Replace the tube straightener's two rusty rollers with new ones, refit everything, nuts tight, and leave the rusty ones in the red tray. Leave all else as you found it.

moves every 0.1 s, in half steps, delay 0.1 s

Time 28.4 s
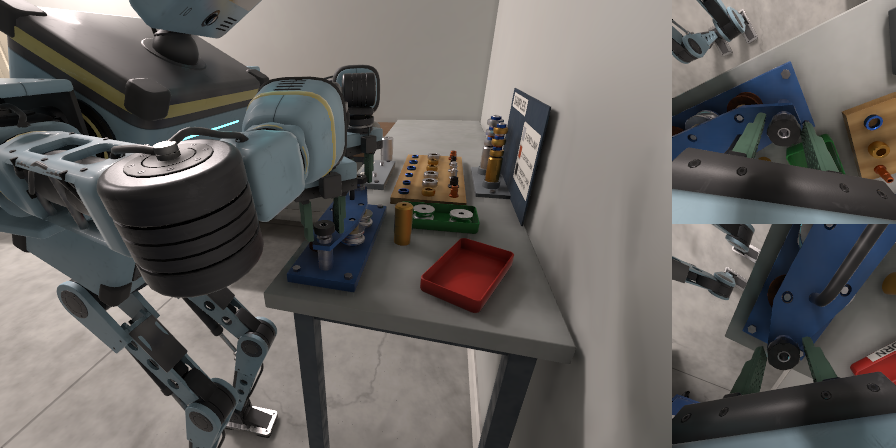C526 R489572383500600500596500527048e470527309 L509572448500600501591500541048e500527524

R500500500500618502500 L500500500500618502500
R500498500500618502500e500488500 L500500500500618500500
R500498500500616502500 L500500500498616500500
R500500500500616500500 L500500500500616500500e500496500
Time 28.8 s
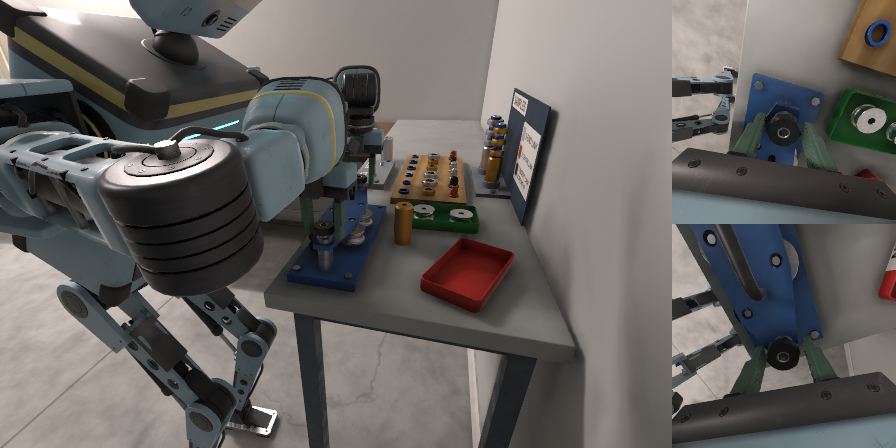C526 R489572383500600500582500442048e470525309 L509572448500600500590500456048e500527524

R500502500500618500500 L500500500500618500500
R500500500502618502500 L500500500500618500500
R500500500502616502500e498496496 L500500500500616500500
R500500500500616502500 L500500500500616500500
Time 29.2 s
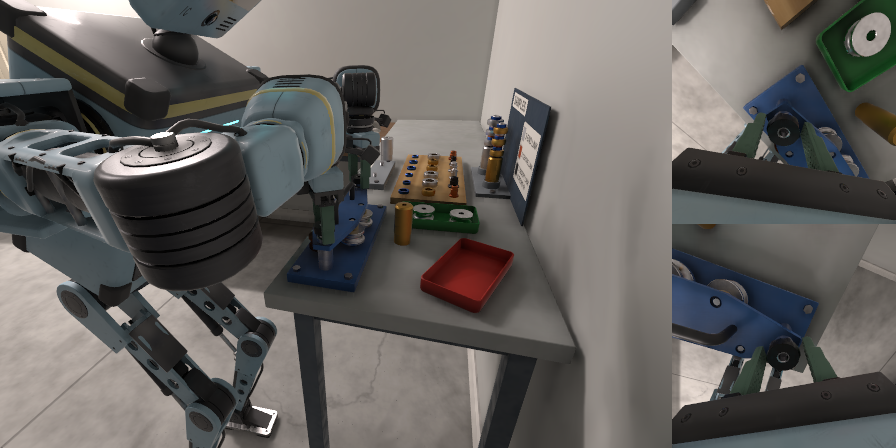C526 R489572383500600500507500400048e470525308 L509572448500600500523500403048e500528524

R500500500500618502500 L500500500500618500500e500500500
R500500500500618500500 L500500500500618500500
R500500500500616500500e500492500 L500500500500616500500
R500500500502612502500 L500500500500612500500
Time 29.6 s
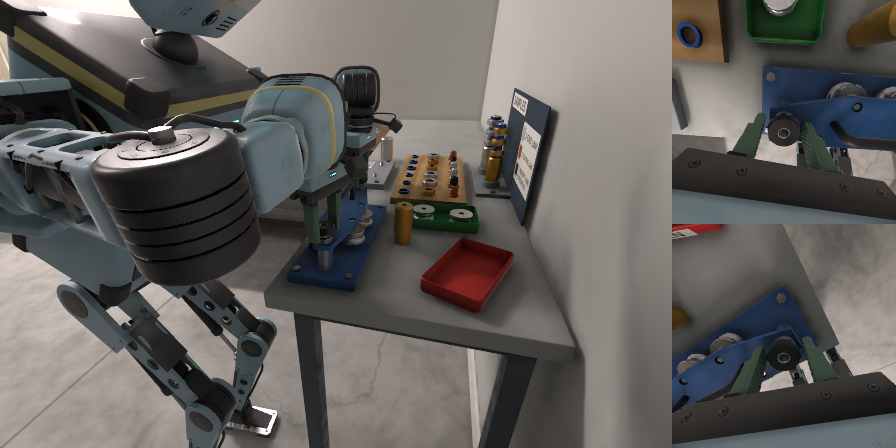C526 R489572383500600500428500431048e470524308 L509572448500600500439500421048e500528524

R500500500502590502500 L500500500500590500500e500498500
R500500500500562500479 L500500500500564500480
R500500500500534500500 L500500500500534500500
hold
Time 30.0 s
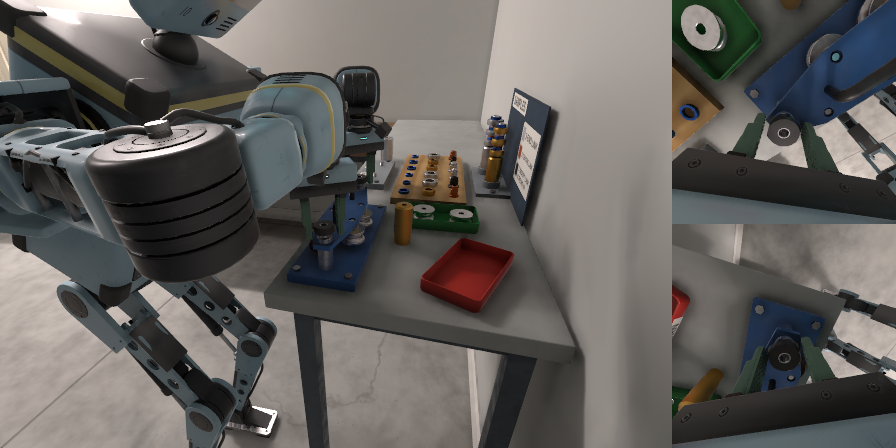C526 R489572383500600500401500483039e470523308 L509572448500600500405500469039e500528524

hold
R500500500500492500500 L500500500500492500500
R500500500500450500500 L500500500500450500500
R500500500500406498500e500500500 L500500500500406500500
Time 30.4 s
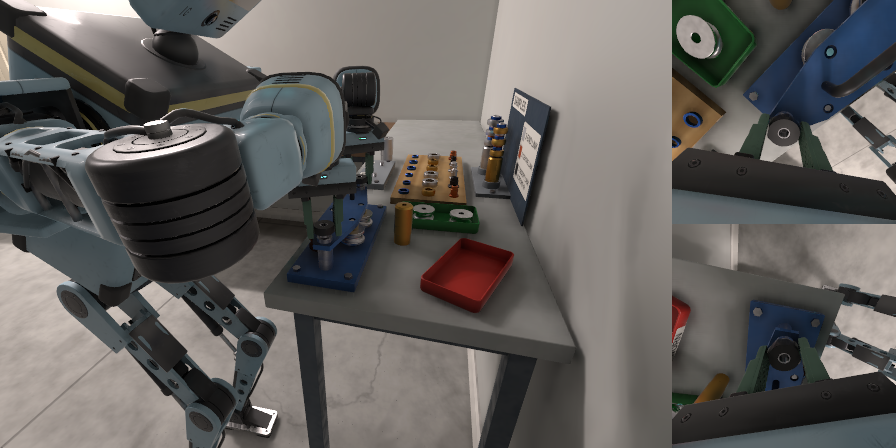C526 R489572383500600500401500483038e470523308 L509572448500600500405500468039e500528524

R500500500500386498500 L500500500500388500500e500494500
R500500500500384498500 L500500500500384500500
R500500500500384498500 L500500500500382500500
R498500500500382496500 L500500500500382500500
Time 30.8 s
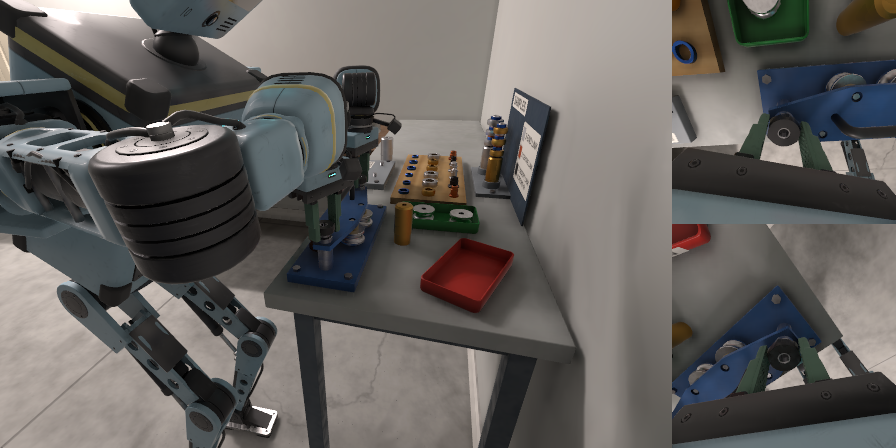C526 R489572383499600500451500413038e470524309 L509572448500600500465500406039e500528524

R498500500500382496500 L500500500500382500500e500492498
R498500498500382498500 L500500500500382500500
R498500498500382498500e498500496 L500500500500382500500
R498500498500382498500 L500500500500382500500
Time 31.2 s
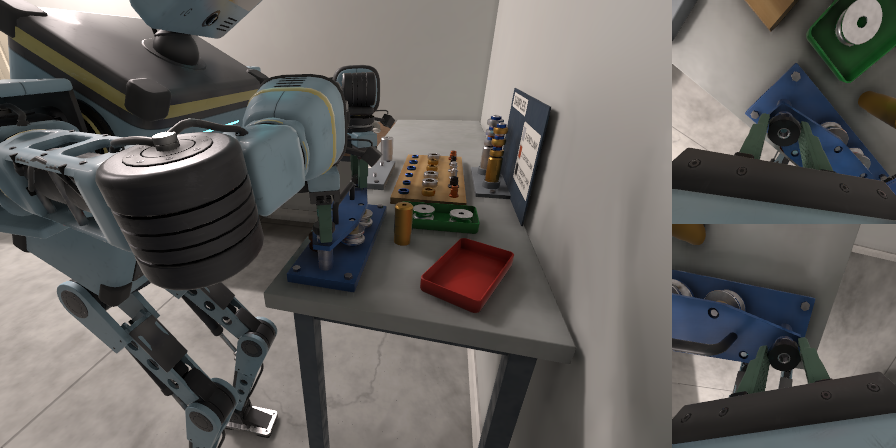C526 R489572384500600500536500407038e470525309 L509572448500600500550500413039e500527524

R498500498500382498500 L500500500500384500500e500498498
R498500496498384498500 L500500500500384500500
R498500496498384498500 L500500500500382500500e500496498
R500500496498382498500 L500500500500382500500
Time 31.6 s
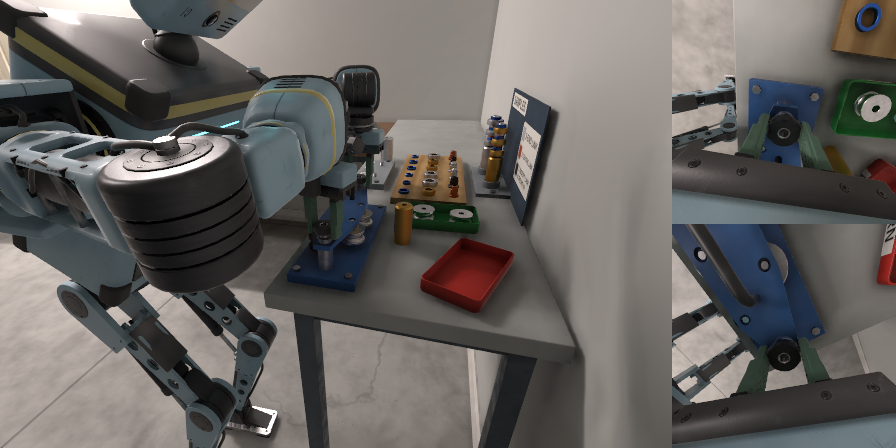C526 R489572384500600500595500468038e471527309 L509572448500600500599500483039e500527524

R500500496500382496500 L500500500500382500500e498494504
R500500496500384496500 L500500498500382500500
R500500496500384496500 L500500498500382500500
R502500496500382496500e498498496 L500500500500384500500e500496500
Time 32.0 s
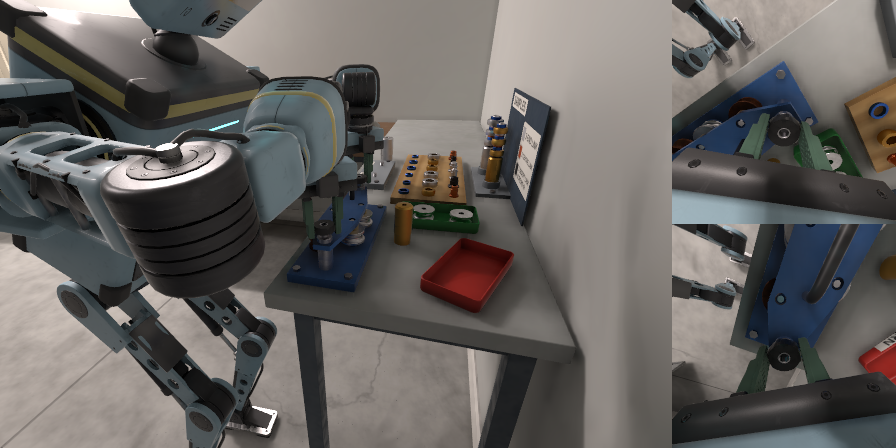C526 R489572384499600500585501553038e471528309 L509572448500600500575500566039e500526524

R502500496500382496500 L500500500500384500500
R502500496500384496500 L500500500500382500500
R502500496502384496500 L500500500500382500500e500496498
R502500498502382496500 L500500500500382500500
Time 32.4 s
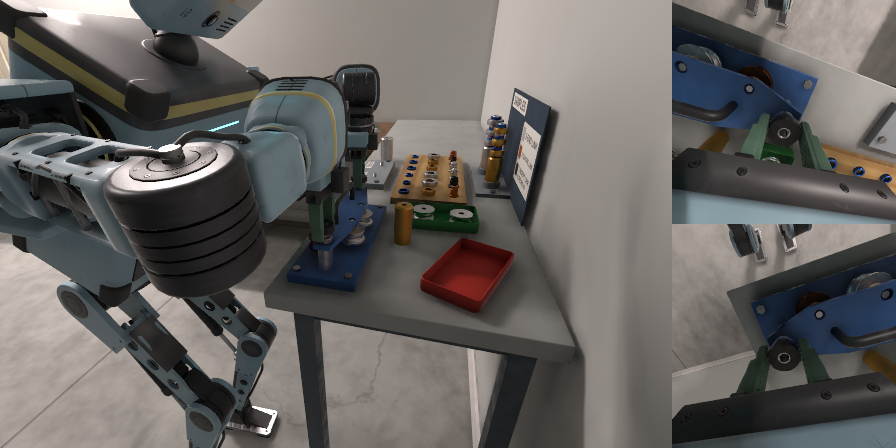C526 R489572384499600499512501599038e471528309 L509572448500600500497500600039e500525524

R502500498502382496500e496500494 L500500500500384500500
R502500498502388498500 L500500500500388500500
R502500498502410498500 L500500500500408500500
R502500500502438498510 L500500500500436500510
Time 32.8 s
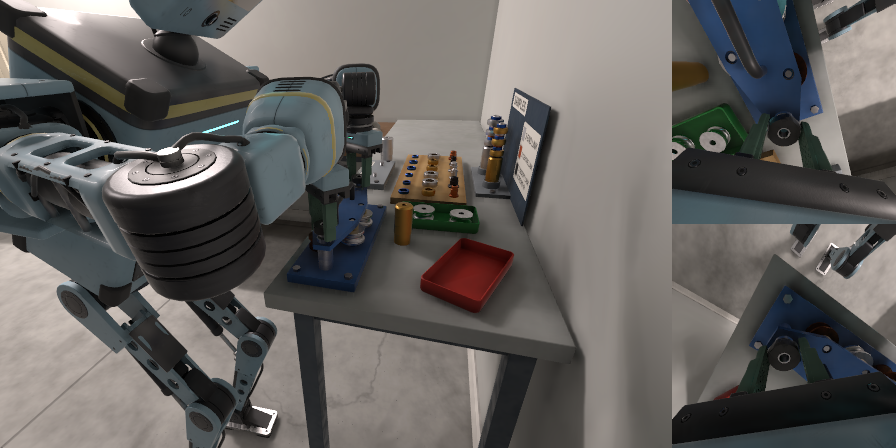C526 R489572383500600500440500580038e471528309 L509572448500600500429500570039e500525524

R502500500500468500500 L500500500500468500509e500494498
R502500500500488500500 L500500500500490500500
hold
hold
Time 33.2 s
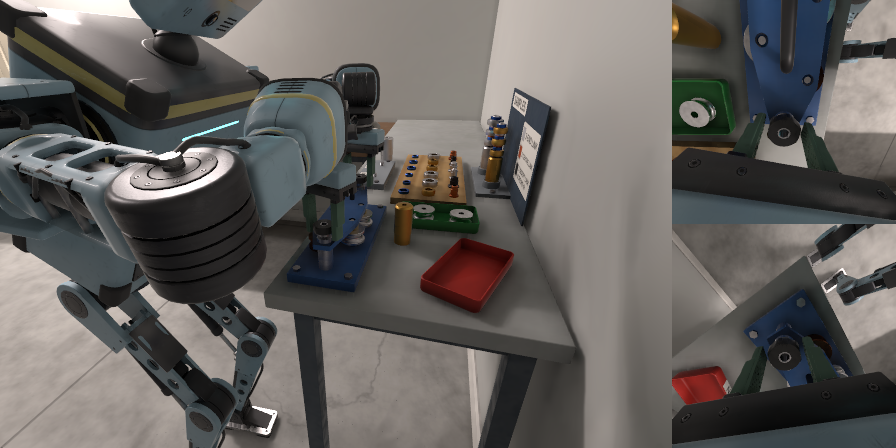C526 R489572383500600500419500559048e471529309 L509572448500600500411500546048e500524524

hold
R500500500500550500500 L502500500500550500500
R500500500500600502500e500494500 L502500500500598500500
R500500500500616502500 L500500500500616500500
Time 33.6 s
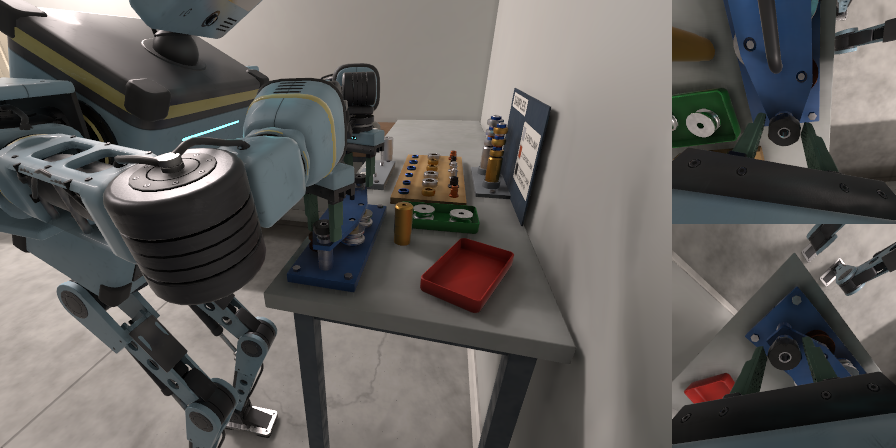C526 R489572383500600500446500584048e471528309 L509572448500600500433500575048e500525524

R500500500500616500500 L500500500500616500500e500500500
R498502500500616500500 L500502500500616500500
R500500500502618502500e498494496 L500500498500618500500
R500500500502618502500 L498500500500618500500
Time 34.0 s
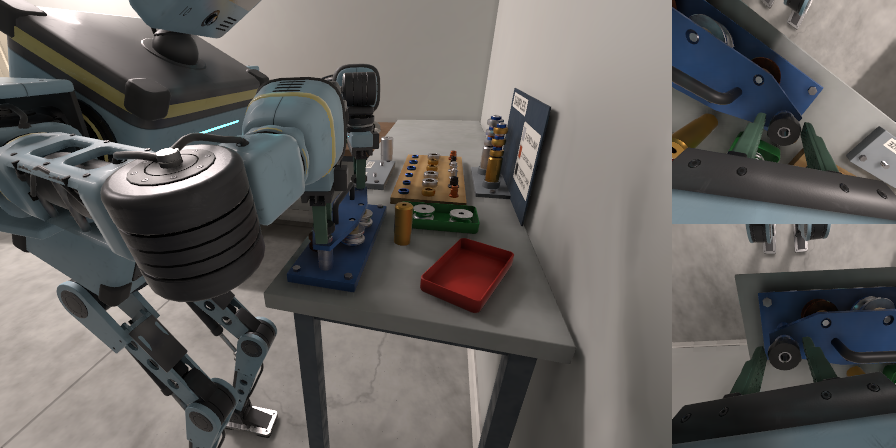C526 R489572383500600500530500595048e470528309 L509572448500600501515500599048e500526524

R500500500500616502500 L500500500500616500500e500498500
R500500500500616502500 L500500500500616500500
R500500500500618502500 L500500500500618500500
R500500500500618502500e500492500 L500500500500618500500
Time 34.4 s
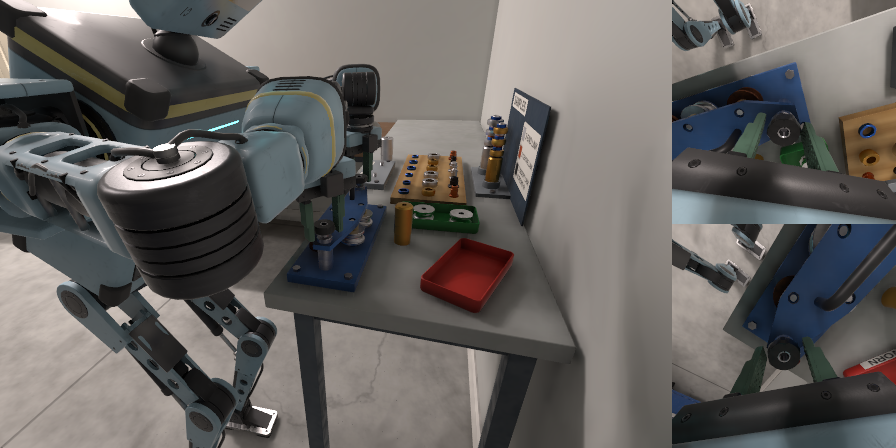C526 R489572383500600500588500547048e470527309 L509572448500600501580500560048e500526524

R500500500500616502500 L500500500500618500500
R500498500500616502500 L500500500500616502500e500500502
R500500500500618502500 L500500500500616502500
R500500500500618502500e500494500 L500500500500618500500
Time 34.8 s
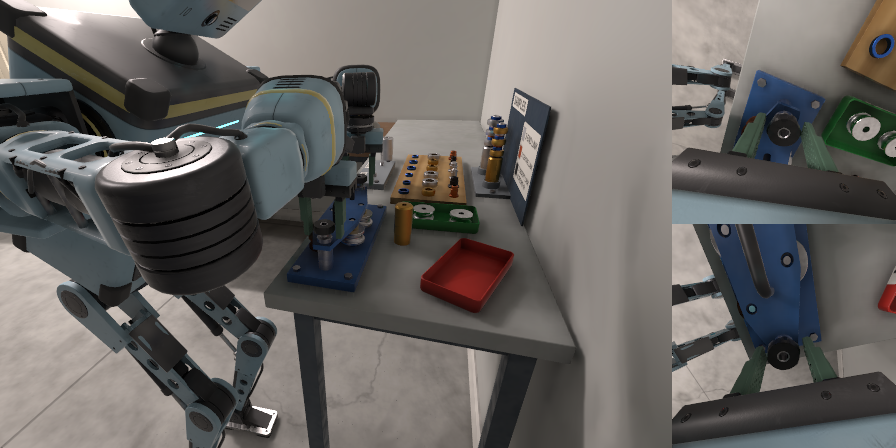C526 R489572383500600500588500452048e470526309 L509572448500600500594501466048e500527524

R500500500500616500500 L500500500500618500500
R500500500500616500500 L500500500500616500500
R500500500502618502500e500494498 L500500500498616500500e496498502
R500500500502618502500 L500500500500618500500
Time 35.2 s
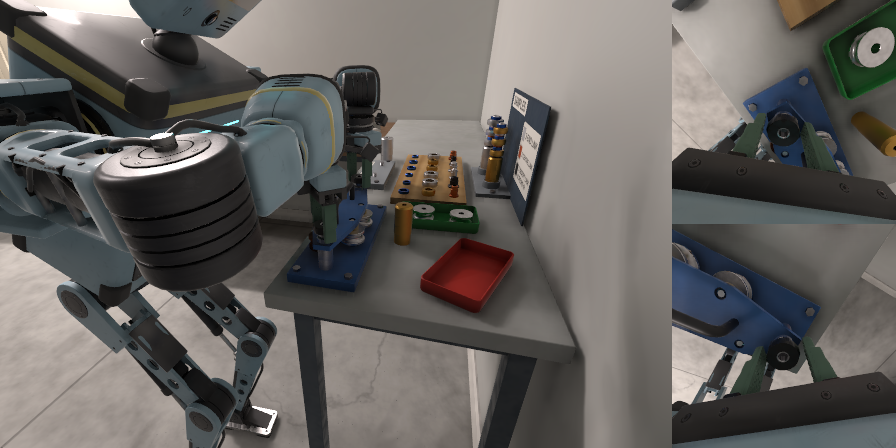C526 R489572383500600500519500402048e470525308 L509572448500600500534500406048e500527524

R500500500500618502500 L500500500500618500500
R500500500500616502500e500494500 L500500500500618500500
R500500500500616502500 L500500500500616500500
R500500500500618500500 L500500500500616500500e500498500
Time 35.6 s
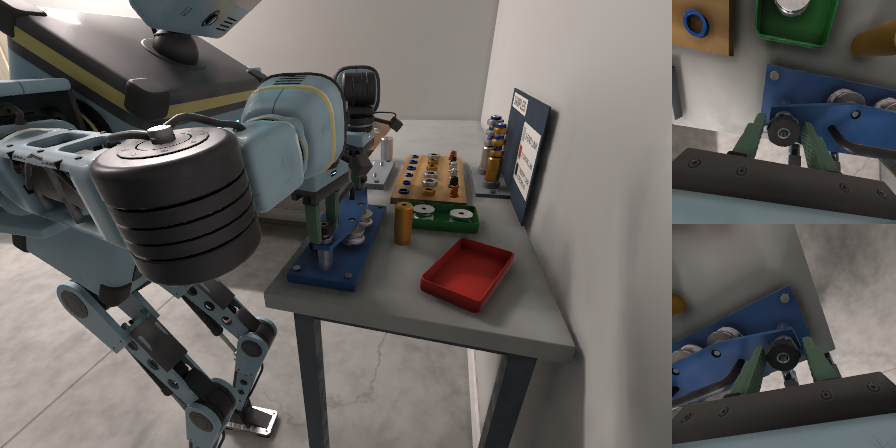C526 R489572383500600500445500417048e470524308 L509572448500600500458500409048e500528524

R500500500500614500500 L500500500500614500500
R500500500502590500500 L500500500500590500500
R500500500502562502479e498494496 L500502500500562500480
R500500500500532502500 L500500500500534500500
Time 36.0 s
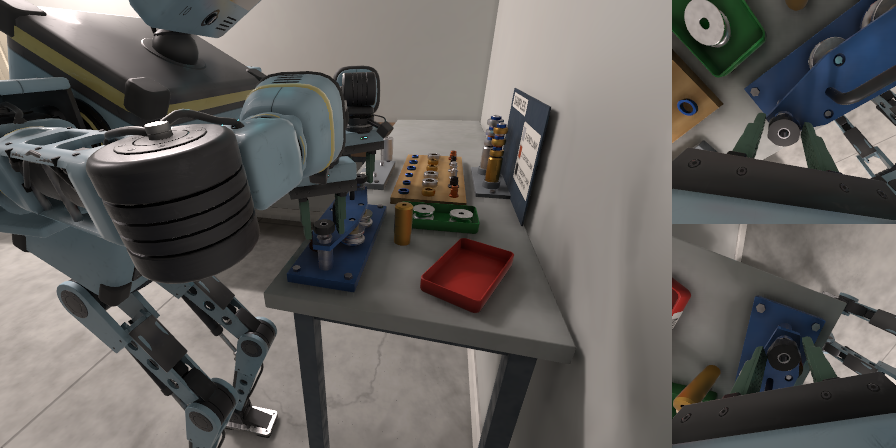C526 R489572383500600500402500481043e470523308 L509572448500600500406500466047e500529524

R500500500500510500500
hold
R500500500500492500500 L500498500500492500500
R500500500500452498500 L500498500500450500500e500492498
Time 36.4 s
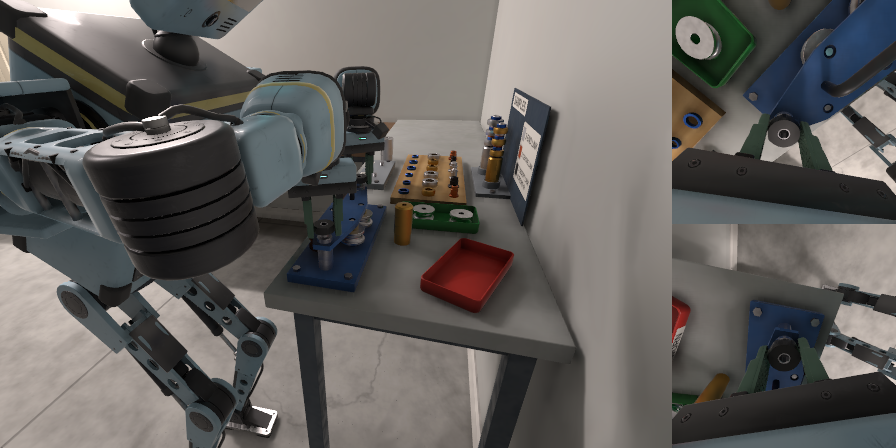C526 R489572383500600500401500483037e470523308 L509572448500600500405500469038e500529524

R500500500498408498500 L500498500500406500500
R500500500498386498500 L500498500500386500500
R500500500500382496500 L500498500500384500500e500494500
R500500500500382496500 L500498500500384500500
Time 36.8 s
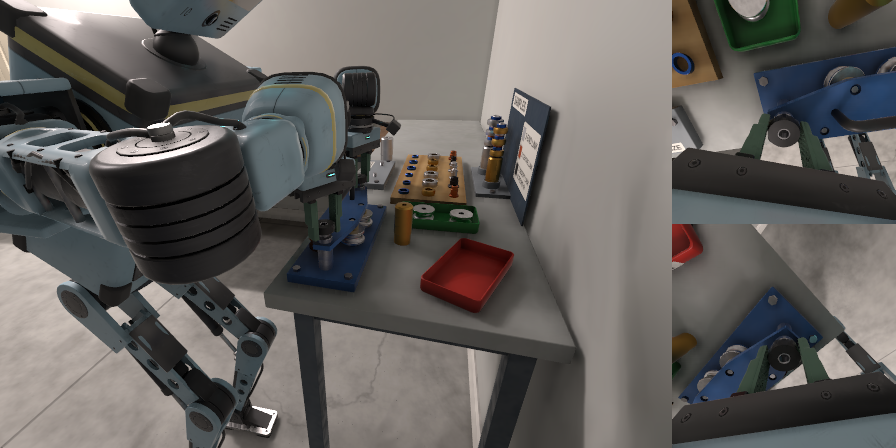C526 R489572383499600500442499419037e470524308 L509572448500600500455500411038e500528524

R498500500500382496500 L500498500500382500500
R498500500500382496500e498500496 L500498500500382500500
R498500498502384496500 L500498500500382500500
R498500498502384498500 L500498500500382500500e500492498
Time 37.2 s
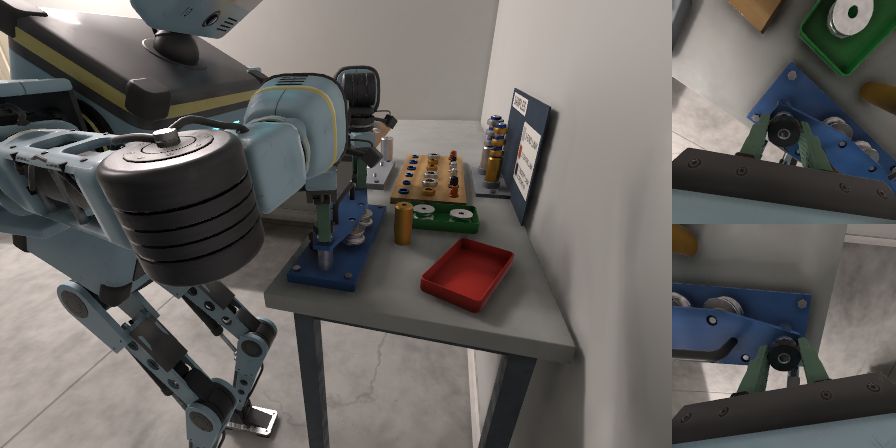C526 R490572384500600500525500403037e471525309 L509572448500600500540500408038e500528524

R498500498500382498500 L500498500500384500500
R498500498500382498500 L500498500500384500500
R498500496500382498500 L500498500500382500500e500492498
R498500496500384498500 L500498498500382500500
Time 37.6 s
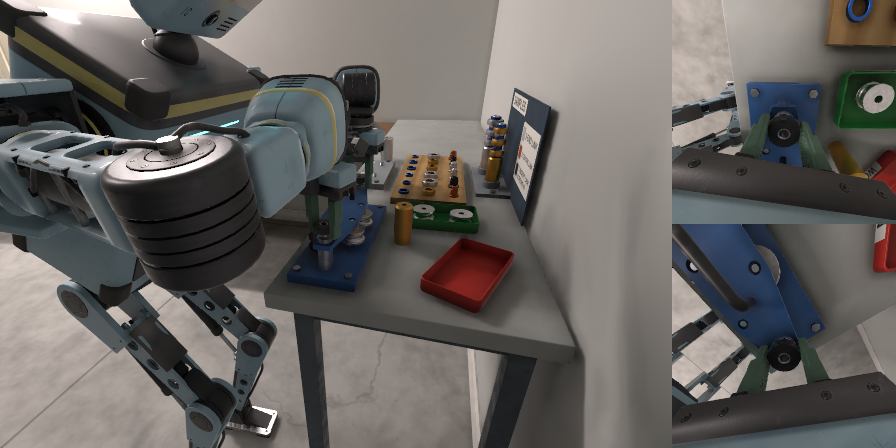C526 R489572384500600500586500449037e471526309 L509572448500600500593500462038e500527524

R500500496500384498500e498500496 L500498498500382500500
R500500496500382498500 L500498498500382500500
R500500496502382496500 L500498498500384500500
R500500496502384496500 L500498498500384500500e500494500
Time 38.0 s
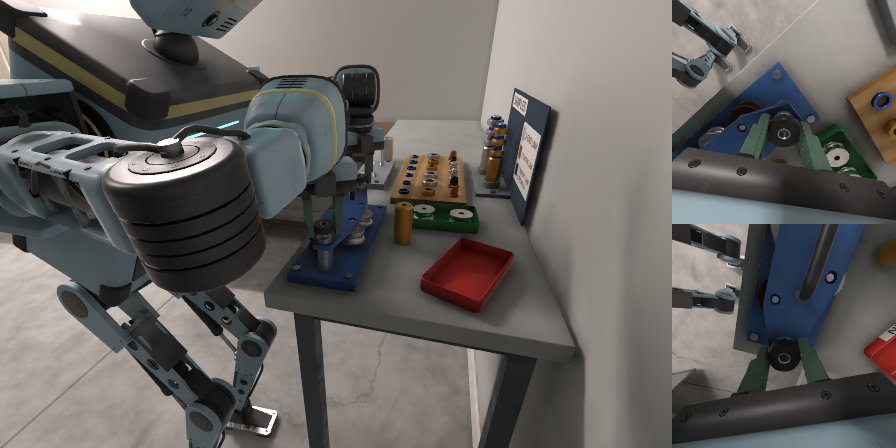C526 R489572384499600500590501544037e471527309 L509572448500600501582500557038e500527524

R502500496500384496500 L500498498500382500500
R502500496500382496500 L502498498500382500500
R502500496502382496500e496498494 L502498498500382500500e500494502
R502500496502384496500 L502498500500382500500
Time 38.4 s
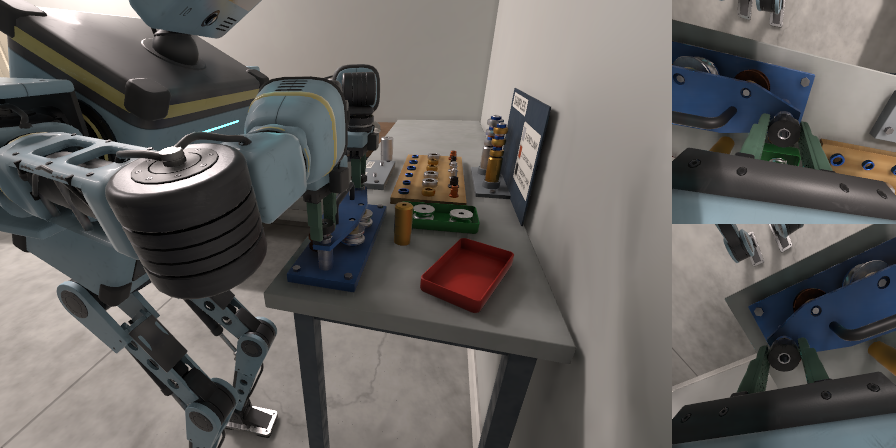C526 R489571384499600499523501597037e471528309 L509572448500600501508500600038e500525524

R502500498502384496500 L502498500500384500500
R502500498502384496500 L502498500500384500500
R502500498502386498500 L502498500500386500500e498492504
R502500498502410498500 L502498500500408500500
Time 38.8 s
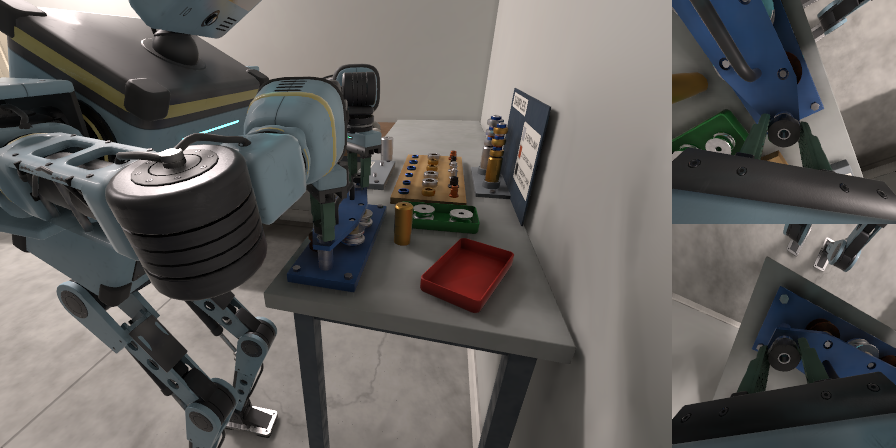C526 R489571383500600499449501586037e471528309 L509572448500600500437500577038e500525524

R502500500502438498510 L502498500500438500510
R502500500502466498500 L502498500500468500500
L500500500500488500500
hold
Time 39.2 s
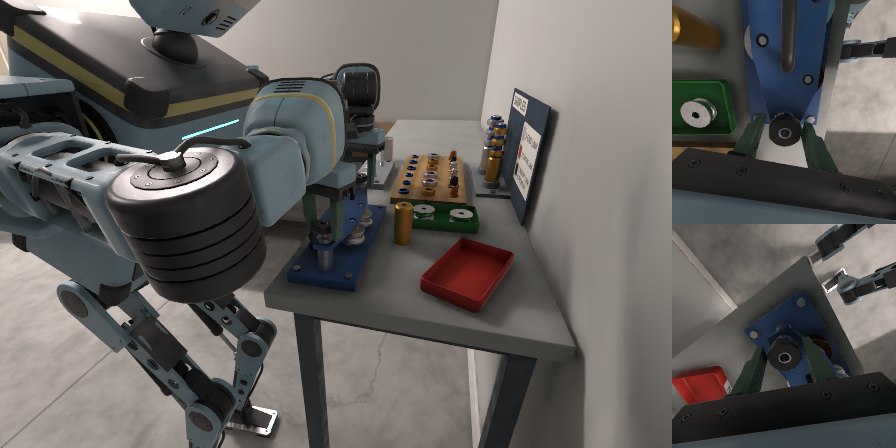C526 R489571383500600500419501559047e471529309 L509572448500600500411500546048e500524524

hold
hold
R500500500500550502500 L500500500500550500500
R500500500502598502500e500494500 L500500500500600500500
R500500500502616502500 L500500500500616500500e500498502
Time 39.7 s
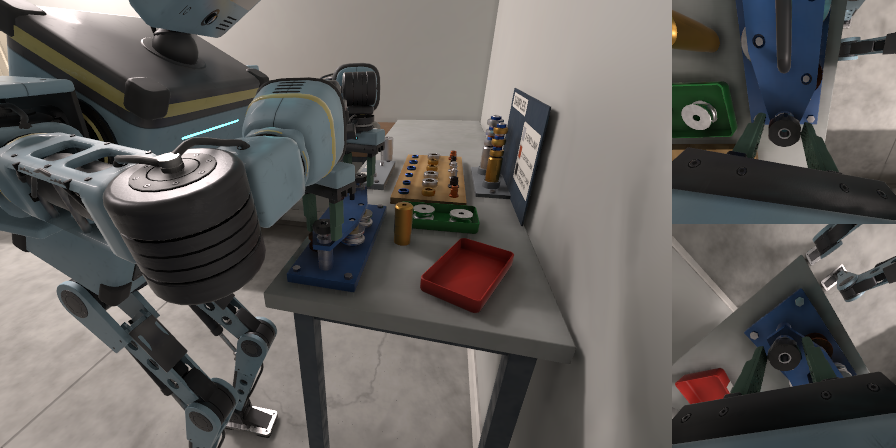C526 R489571383500600500437500578047e470528309 L509572448500600500426500567048e500525524

R500500500500616502500 L500500500500616500500
R500500500500616502500 L500498500500618500500
R500500500500618502500e500492500 L500500500500618500500
R500500500500618502500 L500500500500616500500
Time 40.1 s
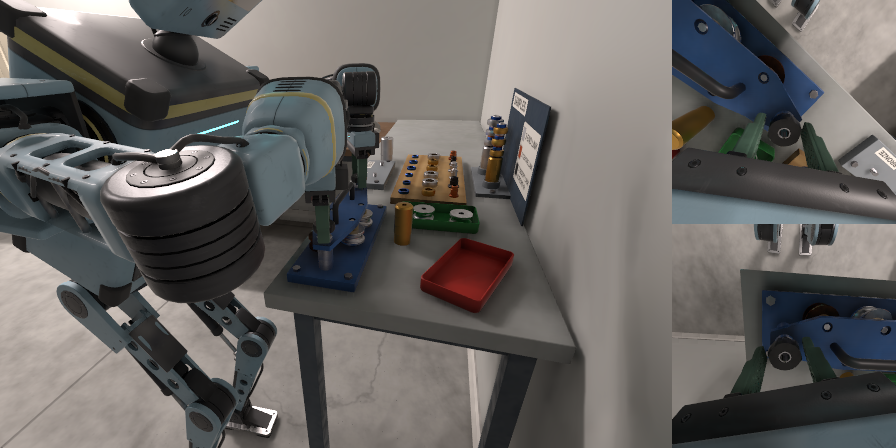C526 R489571383500600500519500598047e470528309 L509572448500600500504500600048e500526524

R500500500500618502500 L500500500500616500500e500500500
R500500500500616502500 L500500500500618500500
R500500500500616502500 L500500500498618500500
R500500500500618502500e500494500 L500500500498618500500e498500504
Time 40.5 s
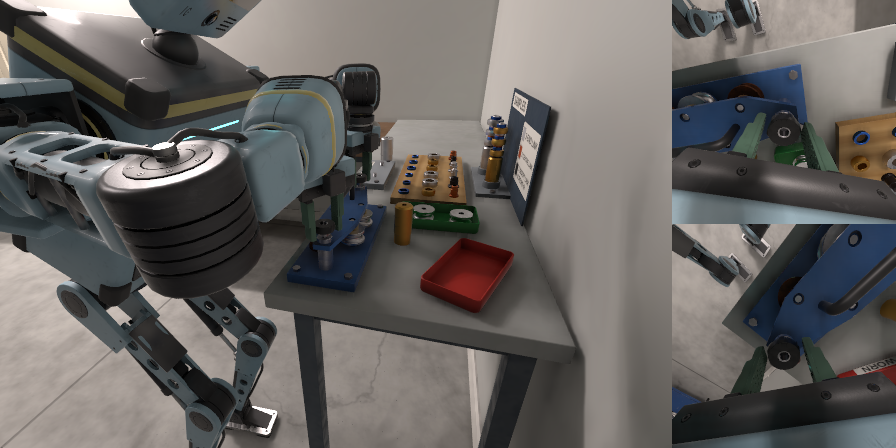C526 R489571383500600500588500547047e470527309 L509572448500600501580500560048e500526524

R500500500500618500500 L500500500500616500500
R500500500500616500500 L500500500500616500500
R500500500500616502500e500494500 L500500500500618500500
R500500500500616502500 L500500500500618500500
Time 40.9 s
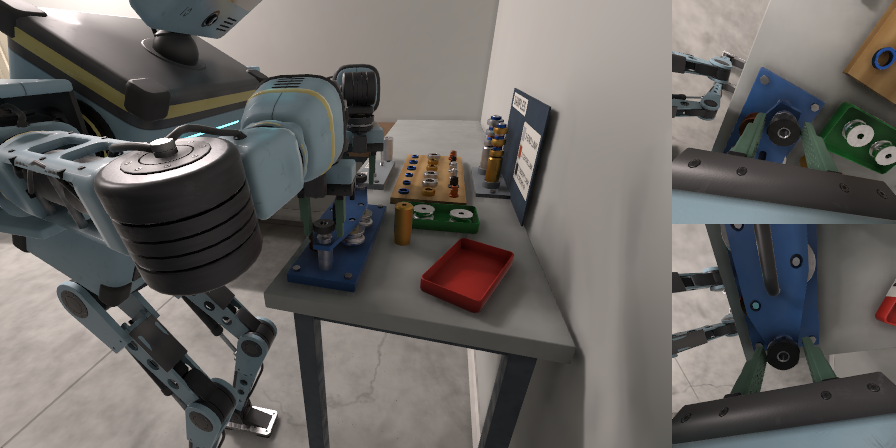C526 R489572383501600500593499462047e470526308 L509572448500600500597500477048e500527524

R500500500500618502500 L500500500500616500500e500502502
R500500500502618502500 L500500500500616500500
R500498500502616502500e498494496 L500500500500618500500
R500500500500616502500 L500500500500618500500e500498500
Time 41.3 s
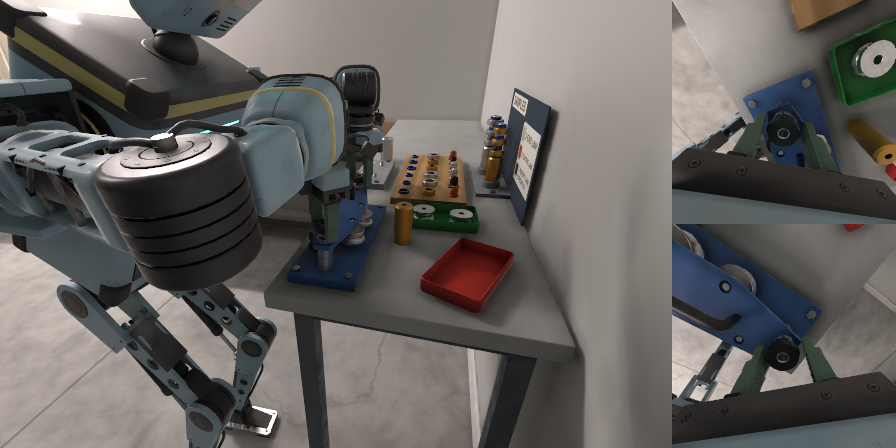C526 R489571383500600500539500408047e470526308 L509572448500600500553500415048e500527524

R500500500500618502500 L500500500500616500500
R500500502500618500500 L500500500500616500500
R500500500500616500500e500492500 L500500500500618500500
R500500500500616502500 L500500500500618500500e500498500
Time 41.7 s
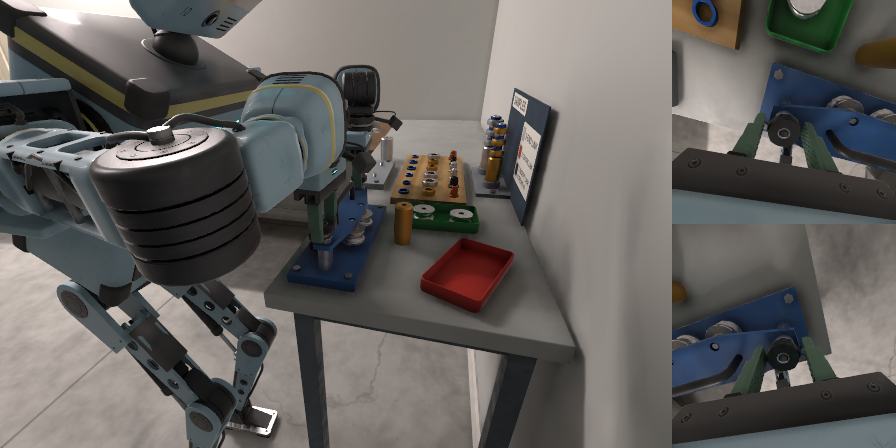C526 R489571383500600500445500417047e470524308 L509572448500600500458500409048e500528524

R500500500502614502500 L500500500500612500500
R500500500502592500500 L500500500500590500500
R500500500500562500480 L500502500500562500480
R500500500500532500500 L500500500500532500500
